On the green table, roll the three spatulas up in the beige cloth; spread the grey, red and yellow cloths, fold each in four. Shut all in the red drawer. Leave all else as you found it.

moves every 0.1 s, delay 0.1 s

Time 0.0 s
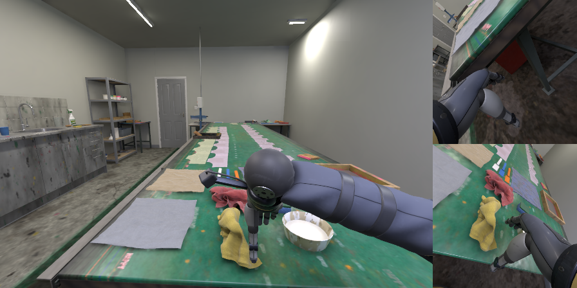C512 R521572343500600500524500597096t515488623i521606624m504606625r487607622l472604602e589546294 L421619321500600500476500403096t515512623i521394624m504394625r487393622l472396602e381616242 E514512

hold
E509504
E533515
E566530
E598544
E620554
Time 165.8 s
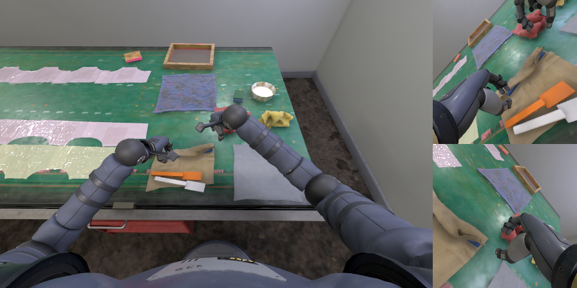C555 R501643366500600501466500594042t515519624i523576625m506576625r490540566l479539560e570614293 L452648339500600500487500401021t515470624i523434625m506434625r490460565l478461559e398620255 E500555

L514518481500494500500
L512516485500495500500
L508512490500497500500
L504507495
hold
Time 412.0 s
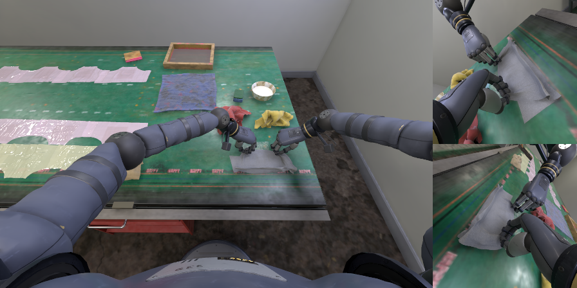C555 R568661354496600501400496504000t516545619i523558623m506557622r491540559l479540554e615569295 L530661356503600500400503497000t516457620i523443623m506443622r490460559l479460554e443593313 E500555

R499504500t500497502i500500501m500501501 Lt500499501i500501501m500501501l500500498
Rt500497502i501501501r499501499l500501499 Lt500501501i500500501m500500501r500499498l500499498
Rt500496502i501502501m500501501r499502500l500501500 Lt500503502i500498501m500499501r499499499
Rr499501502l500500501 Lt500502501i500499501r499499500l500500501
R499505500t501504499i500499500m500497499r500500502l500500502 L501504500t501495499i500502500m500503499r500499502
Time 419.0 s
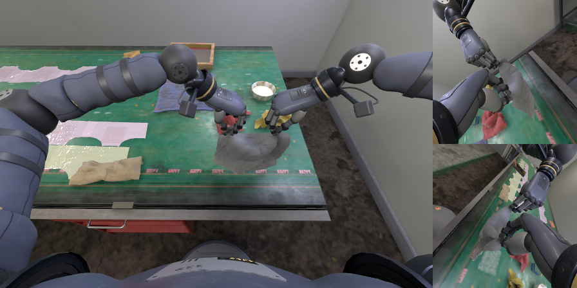C555 R542598332497600500400497504000t515545622i523555624m506551622r490543556l478542551e625538281 L508598332503600501400503497000t514458623i523447624m506448623r490457556l478458551e407563314 E500555

R483498483 L483498483
R483498482 L482499483
R482499481 L482499482
R481499480e495490504 L482499480
R480499480 L481499480
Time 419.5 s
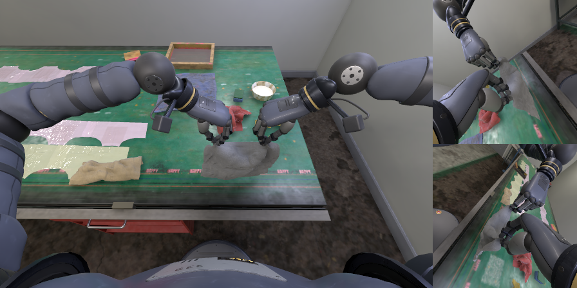C555 R532597322497600500400497504000t515545622i523555624m506551622r490543556l478542551e624536282 L498597323503600501400503497000t514458623i523447624m506448623r490457556l478458551e397563308 E500555

R480499480 L480499480
R484500483 L483500483
R488500487 L488500487
R494500493 L494500493
L499500498499500501500
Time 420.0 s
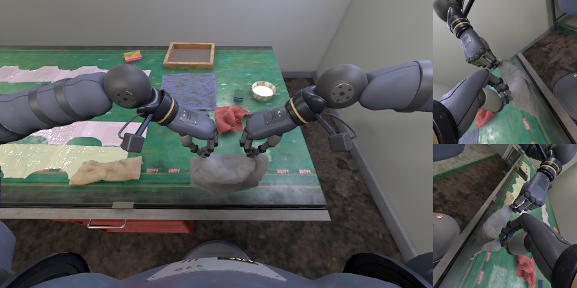C555 R524597314497600500400497504000t515545622i523555624m506551622r490543556l478542551e621531286 L489597314503600501400504497000t514458623i523447624m506448623r490457556l478458551e387563301 E500555

hold
hold
hold
hold
hold
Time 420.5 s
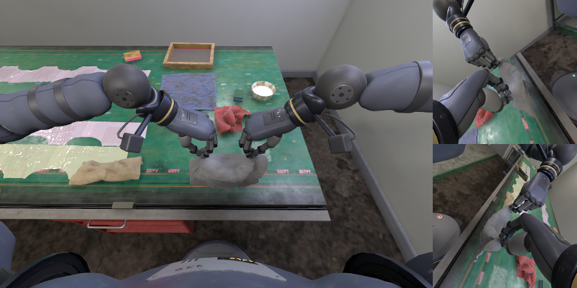C555 R524597313496600500400496504000t515545622i523555624m506551622r490543556l478542551e621531286 L489597314503600500400503497000t514458623i523447624m506448623r490457556l478458551e387562301 E500555

hold
hold
hold
hold
hold
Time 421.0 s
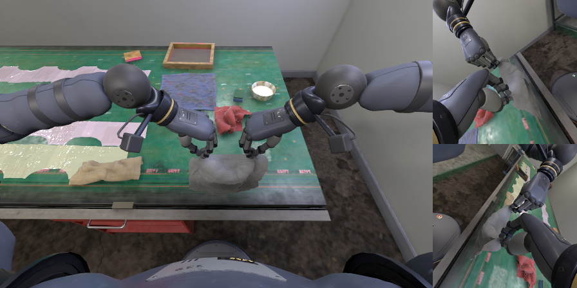C555 R524597313496600500400496504000t515545622i523555624m506551622r490543556l478542551e621531286 L489597314503600500400503497000t514458623i523447624m506448623r490457556l478458551e387562301 E500555

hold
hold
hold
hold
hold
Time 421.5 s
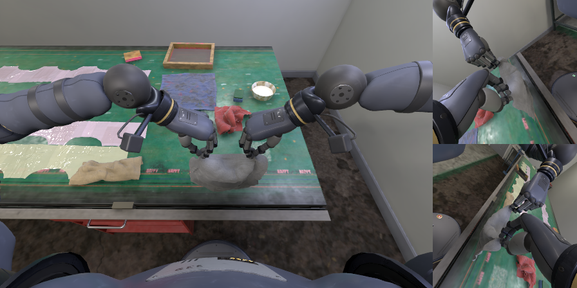C555 R524597313496600500400496504000t515545622i523555624m506551622r490543556l478542551e621531286 L489597314503600500400503497000t514458623i523447624m506448623r490457556l478458551e387562301 E500555

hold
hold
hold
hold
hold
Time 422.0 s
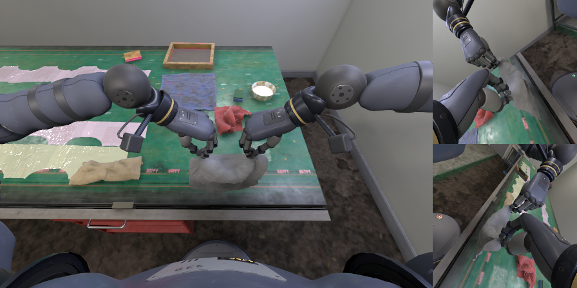C555 R524597313496600500400496504000t515545622i523555624m506551622r490543556l478542551e621531286 L489597314503600500400503497000t514458623i523447624m506448623r490457556l478458551e387562301 E500555

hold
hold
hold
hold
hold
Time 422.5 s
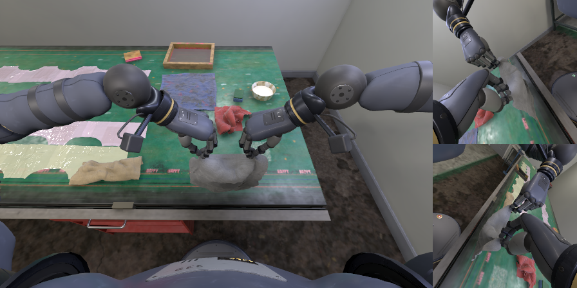C555 R524597313496600500400496504000t515545622i523555624m506551622r490543556l478542551e621531286 L489597314503600500400503497000t514458623i523447624m506448623r490457556l478458551e387562301 E500555

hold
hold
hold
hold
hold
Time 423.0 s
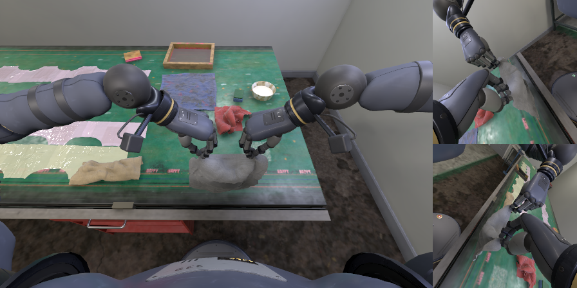C555 R524597313496600500400496504000t515545622i523555624m506551622r490543556l478542551e621531286 L489597314503600500400503497000t514458623i523447624m506448623r490457556l478458551e387562301 E500555

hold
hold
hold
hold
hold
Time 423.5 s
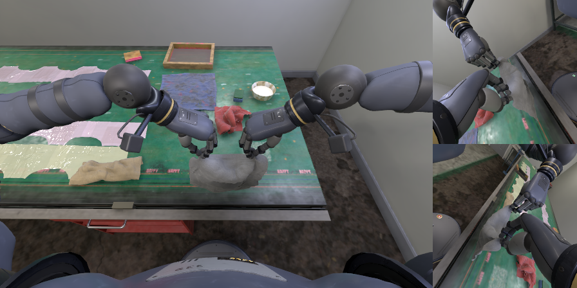C555 R524597313496600500400496504000t515545622i523555624m506551622r490543556l478542551e621531286 L489597314503600500400503497000t514458623i523447624m506448623r490457556l478458551e387562301 E500555

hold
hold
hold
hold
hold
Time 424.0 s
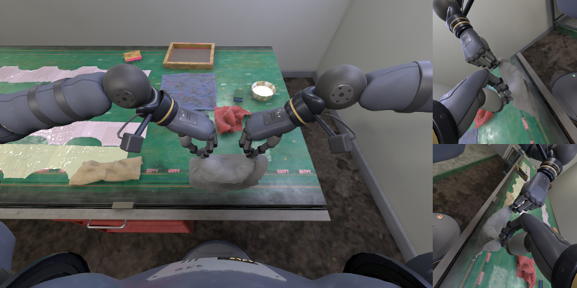C555 R524597313496600500400496504000t515545622i523555624m506551622r490543556l478542551e621531286 L489597314503600500400503497000t514458623i523447624m506448623r490457556l478458551e387562301 E500555

R499504500 L500504499501500499500
R499509499 L500509499
R499513499 L499514499
R499514500 L499516500
R500514504 L500514503
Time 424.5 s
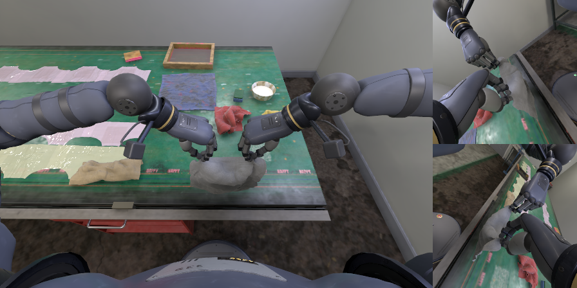C555 R523602313496600500400497504000t515545622i523555624m506551622r490543556l478542551e620532287 L489602313503600501400503497000t514458623i523447624m506448623r490457556l478458551e386564300 E500555

R500513507 L500513507
R500512511 L500512511
R500511514501500500500 L500511514e501503501
R500511517 L500510517e502502502
R500510518 L500510519e504503503
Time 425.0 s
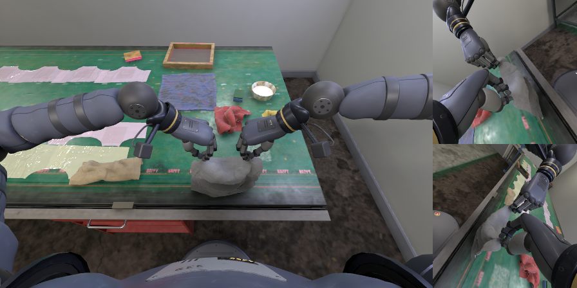C555 R523609319497600500400497504000t515545622i523555624m506551622r490543556l478542551e618535290 L489609319503600501400503497000t514458623i523447624m506448623r490457556l478458551e387568299 E500555

R500510518 L500510519e504504503
R501510518 L500510518e505505503
R500511517 L500511516e505505503
R500511515 L500511515
R500511514 L500512514
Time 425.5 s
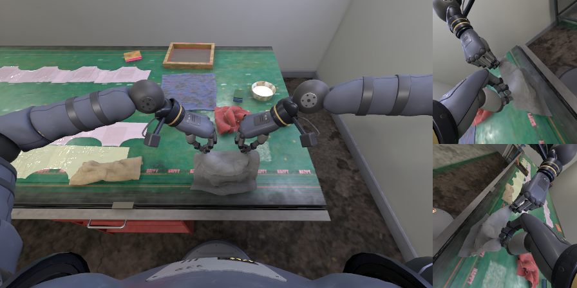C555 R523615329496600500400496504000t515545622i523555624m506551622r490543556l478542551e615539295 L489615329503600500400503497000t514458623i523447624m506448623r490457556l478458551e389570301 E500555

R500512514 L500512513
R500512513 L500512513
R500512513 L500512513
R500512513 L500512513
R500512513 L500512514
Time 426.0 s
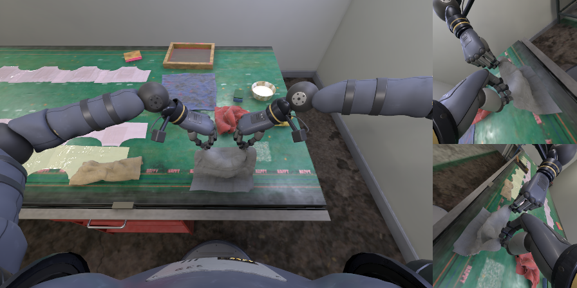C555 R523621336496600500400496504000t515545622i523555624m506551622r490543556l478542551e612544299 L489622336503600500400503497000t514458623i523447624m506448623r490457556l478458551e392573303 E500555

R500512513 L500512514
R500513513 L500512513
R500512513 L500512512
R501512513 L500512513
R500513513 L500512513
